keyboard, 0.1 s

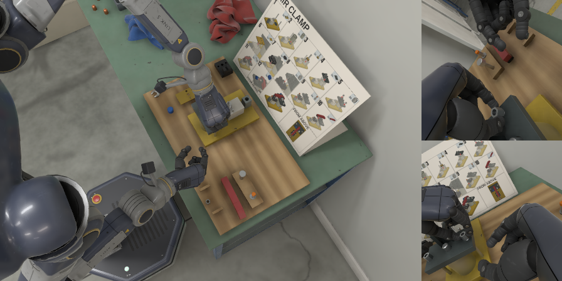R -63 910 334, 9 47 88, 100 0 -10, 10, tips 15 29 124, 15 64 125, 6 43 74, -10 40 66, -21 39 59. L -6 929 423, 20 98 7, -34 0 94, 4, tips 16 -34 124, 16 -59 126, 6 -45 63, -10 -42 56, -22 -42 51. Base. Camera 1049, -2 93 37, 100 2 0

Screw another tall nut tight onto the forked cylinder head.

L> d1 q11 z4 thumb 0 1 0 index 0 -1 0
